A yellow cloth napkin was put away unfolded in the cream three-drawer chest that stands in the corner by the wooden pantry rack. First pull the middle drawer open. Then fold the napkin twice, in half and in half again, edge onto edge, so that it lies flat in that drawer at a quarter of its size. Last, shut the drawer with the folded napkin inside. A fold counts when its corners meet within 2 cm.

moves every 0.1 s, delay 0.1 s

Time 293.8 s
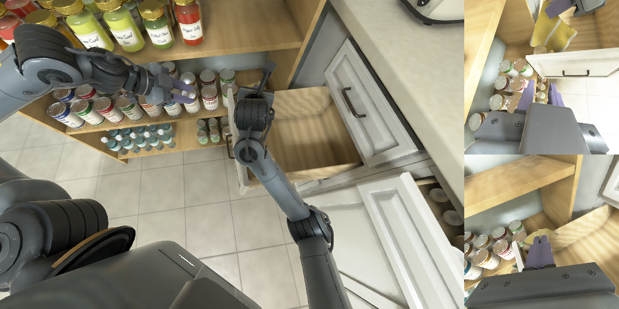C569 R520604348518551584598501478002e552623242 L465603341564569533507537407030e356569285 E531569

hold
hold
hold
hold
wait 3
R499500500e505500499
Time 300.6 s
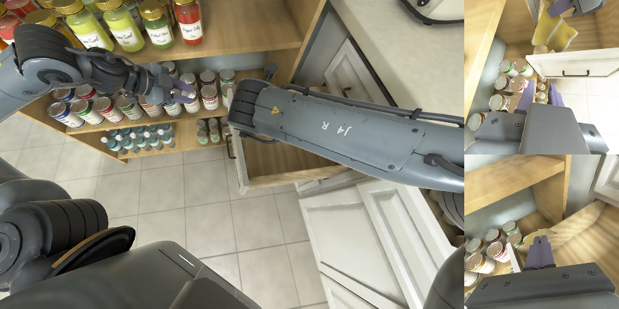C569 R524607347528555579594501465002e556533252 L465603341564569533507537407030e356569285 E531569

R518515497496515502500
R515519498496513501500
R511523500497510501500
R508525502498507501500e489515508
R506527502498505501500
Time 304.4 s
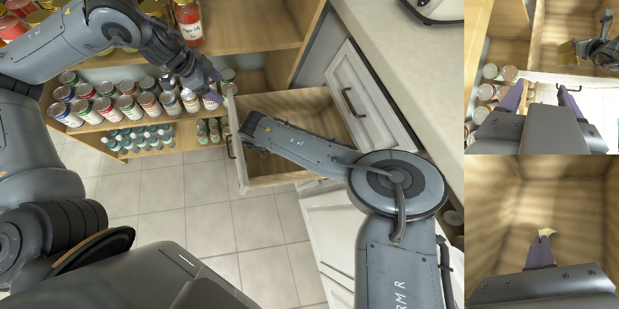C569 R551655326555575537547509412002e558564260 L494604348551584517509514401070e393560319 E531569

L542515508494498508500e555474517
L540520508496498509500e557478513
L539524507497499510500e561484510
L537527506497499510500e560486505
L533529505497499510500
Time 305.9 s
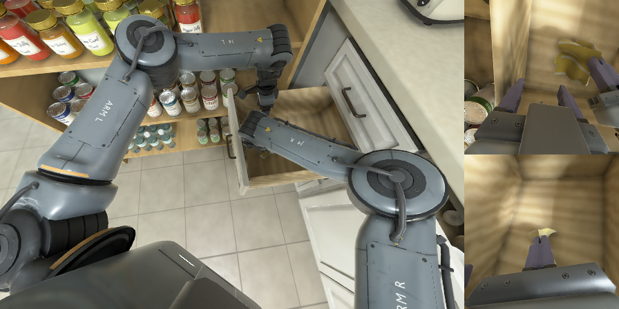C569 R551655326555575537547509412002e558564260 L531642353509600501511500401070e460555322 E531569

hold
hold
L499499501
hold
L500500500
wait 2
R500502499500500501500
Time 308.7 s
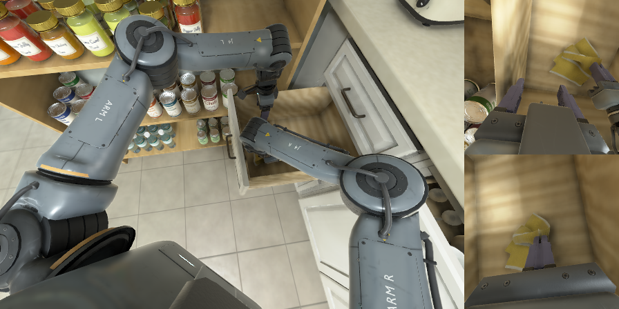C569 R548670312547588510508508401002e558569261 L530642353509600501511500401070e459555322 E531569

R500505491497516502500e491508502
R499505491497516503500e491506503
R499505491496516503500e489503502
R499505492496516503500e488502502
R499507492497516503500e490503502
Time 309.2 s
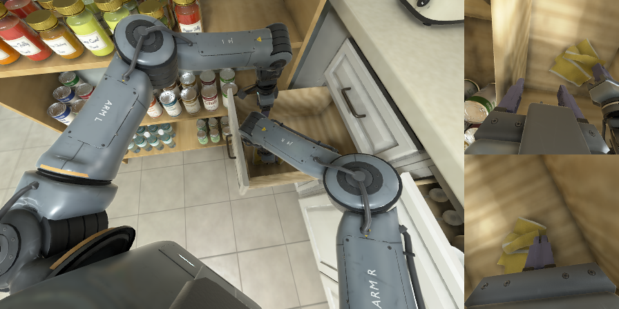C569 R548672308543590492480501402002e552572262 L530642353509600501511500401070e459555322 E531569

R500507491497516504500e494502501
R500507491497516505500e496504502
R500508491497516505500e499508501
R500509491497515505500
R499509491496514505500
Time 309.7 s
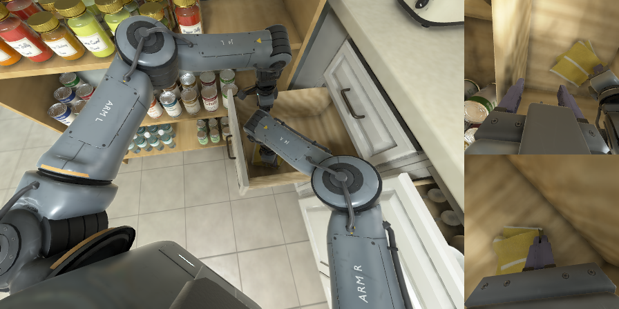C569 R548678303530592476452493413002e551576262 L530643353509600501511500401070e460556322 E531569

R499507493497513504500
R499505495498510503500
R500503497499506502500
R500502498499503501500e500499499
hold
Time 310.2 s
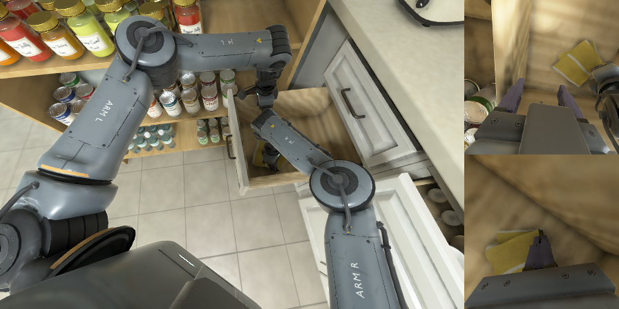C569 R547679301521593468439487422002e551578262 L530642353509600501511500401070e459555322 E531569

hold
hold
hold
hold
R500500499500500500527
hold
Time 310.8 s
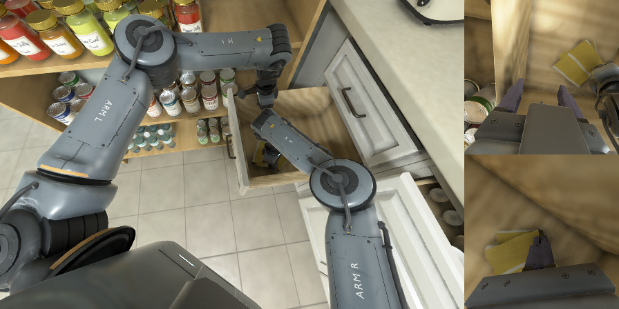C569 R547679300521593468439487422002e551578262 L530642353509600501511500401070e459555322 E531569

R499500499500499500500
hold
R499500499499499501500
R499500498499498501500
R499501498499498500500
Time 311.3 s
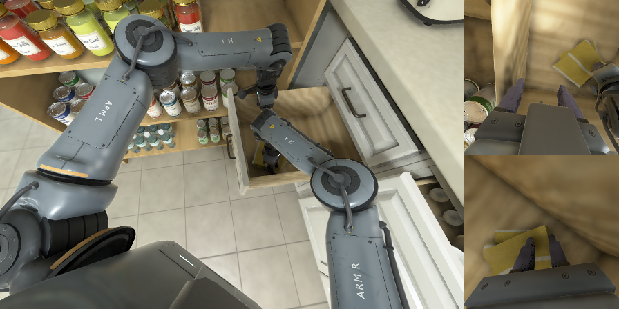C569 R547679300521592468442486420029e551578262 L530642353509600501511500401070e459555322 E531569

R499501497499498500500
R497501495497497502500
R497502493496496504500
R496504491495495505500
R496504489494494505500
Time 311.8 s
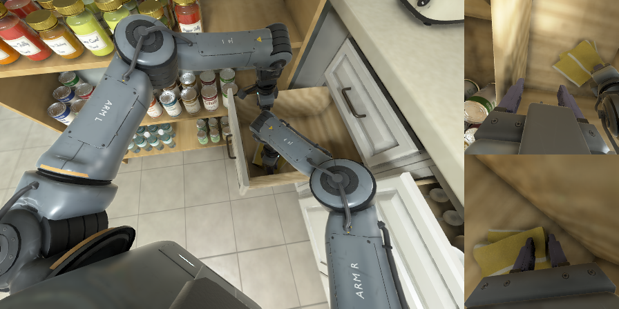C569 R545681296518591463449477417029e551579262 L531642353509600501511500401070e459555322 E531569

R496503490495494504500
R497502492496495503500
R499498495498496502500
R500493499500497501500e504490501
R502487502e503483500
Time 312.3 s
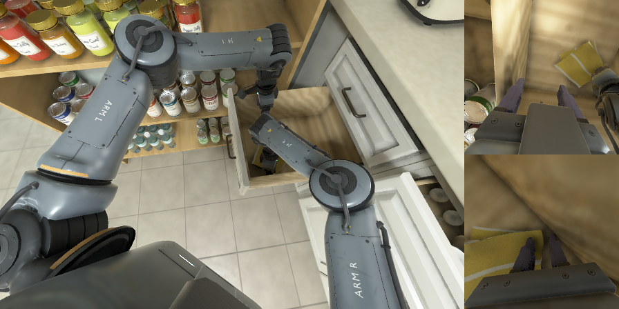C569 R544680293517590461457471415029e551578262 L530642353509600501511500401070e459555322 E531569

R502482503500498501500e503481501
R502481503501498501500e507482500
R503482503e505481500
R503486502501499500500e502483499
R501491501e500488499
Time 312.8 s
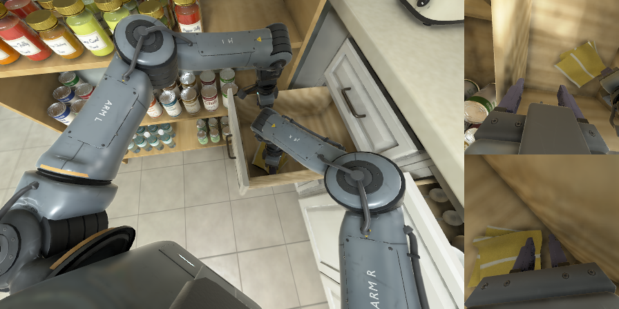C569 R545671295518591463459472413029e554568262 L530642353509600501511500401070e459555322 E531569

hold
hold
R500499500
hold
R501500501500499500500 L500500500499500500515
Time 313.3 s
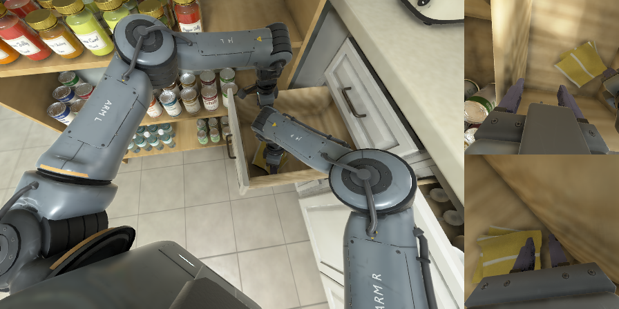C569 R546669295518591463460472413029e554566262 L530642353509600501511500401070e459555322 E531569

R503500502501498501500 L500501500
R505500505503496501500 L500503499500500501500
R511499510505492502500 L502504499
R515498514506488503500 L503506498500500501500
R517497516508486504500 L503507498500500502500
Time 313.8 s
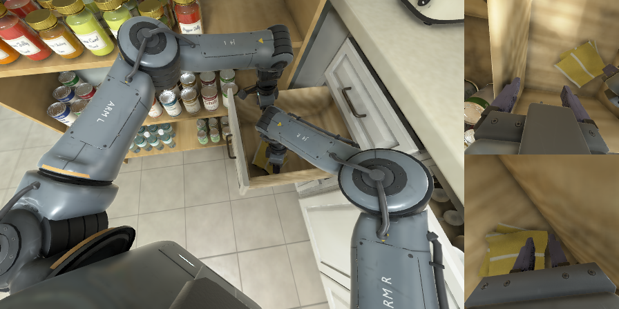C569 R551669300519594473474478406029e558563260 L531644353507600500511500401085e461556321 E531569

R518498516509486504500 L502507498500500502500
R519498516508486504500 L503508498500500502500
R517498516508486504500e523498491 L503509497
R515498515507487503500e524501490 L503515493499500502500
R514499511506489502500e520502491 L502523489
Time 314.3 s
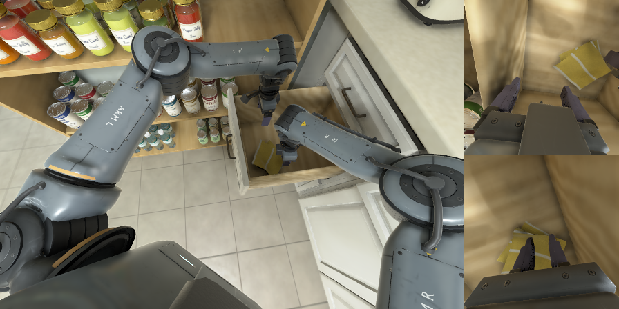C569 R560668308517598491499491400029e570560255 L532649351504600500511499401085e466559320 E531569

R511500507504492502500e515502493 L503533482500500502500
R508500504502494502500 L503539478
R507500503502495502500 L504541476500500501500
R507500503502496501500 L503537479500500501500
R506500502501497501500 L503528484500500501500
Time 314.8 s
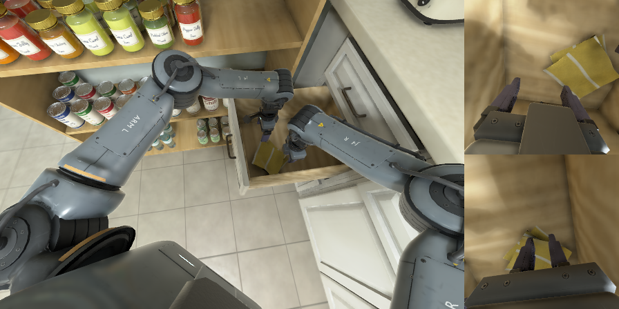C569 R565668311515599498511496401029e576560253 L534669340501600500511499401085e469571319 E531569

R503500501 L502518490500500501500
R501500501500499500500 L500509496
hold
hold
hold
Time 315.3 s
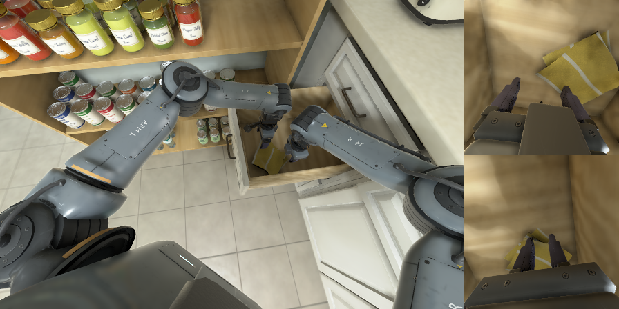C569 R566668311514599498513497401029e576559252 L535674337500600500511500401085e470574318 E531569

R501500500 L501500501500502500475
R501500499 L502502504501505500500
R502499499 L503503507502509500500
R504498499e506503497 L504504509502512500500
R504499498500500501500e508505496 L505505511503514499500
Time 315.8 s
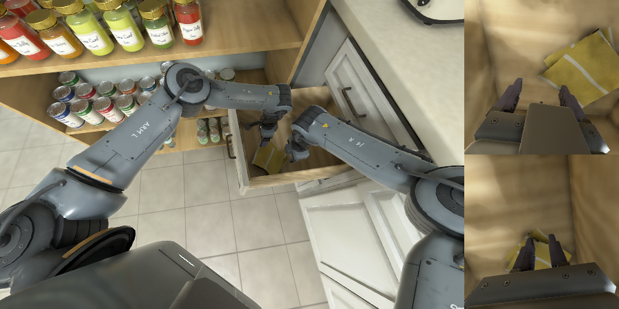C569 R566667311514599498513497401029e578560252 L536676340500600502499502400062e473574317 E531569

R505500498e509504495 L505506513503515499500
R504499498 L505506513503515500500
R504498498 L505506512503515500500
R504498498500500501500 L505506511503515499500
R503499498 L504505511503513499500
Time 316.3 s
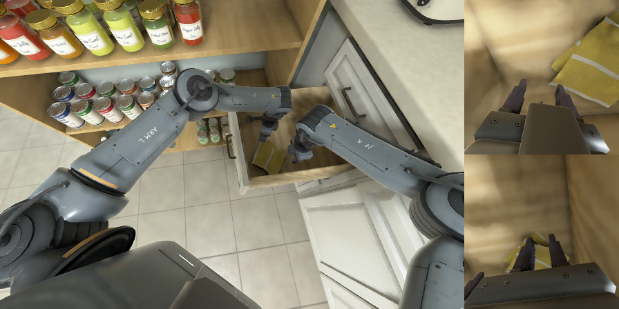C569 R569667309513599498513497401029e581561250 L539679346502600507470507405060e476576314 E531569

R502499499 L503504508502509500500
R502500500 L502502505502506500500
hold
R500500499
L500500500500500500500
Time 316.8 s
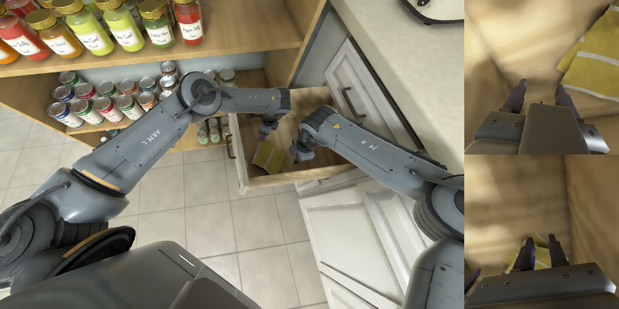C569 R569667309512599498513497401029e581560249 L540680349504600509460510409060e477576313 E531569

hold
L500501500
L500503500
L500506499
L500509498
L500511499
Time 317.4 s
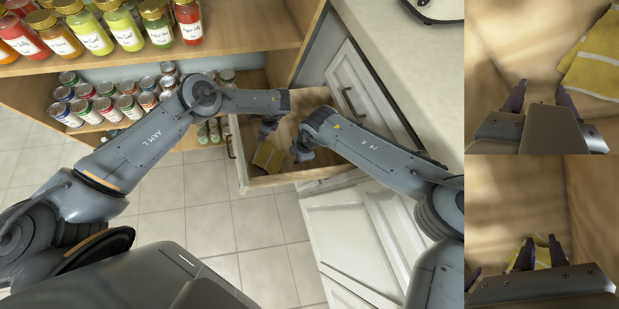C569 R570666309512599498513497401029e581560249 L540682348504600509460510409060e478578313 E531569

L499508499
L498504497
L496501494
L494501490
L493501488
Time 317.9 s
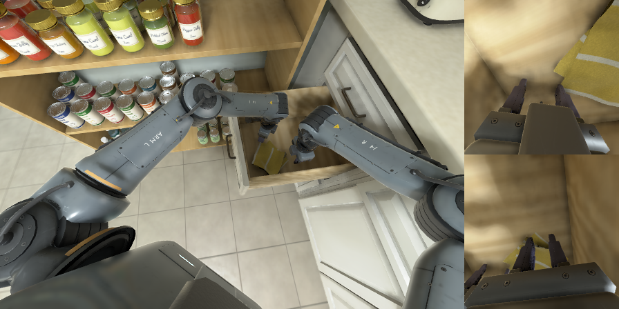C569 R570666309512599498513497401029e581560249 L538685346504599509460510409060e476578314 E531569

L493501488
L494501488
L494500488
L495500489
L497500493
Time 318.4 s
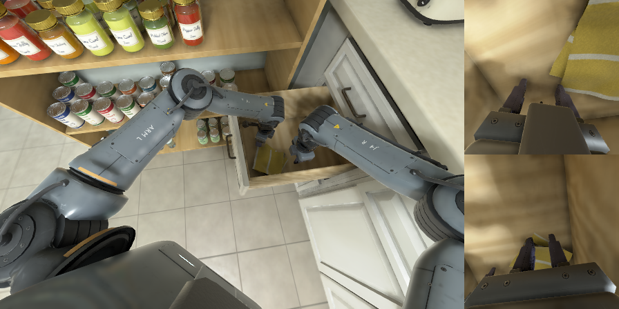C569 R570667309512599498513497401029e582560249 L535685340504600509460510409060e471576317 E531569

L499500496
hold
hold
hold
R499505501500500501471
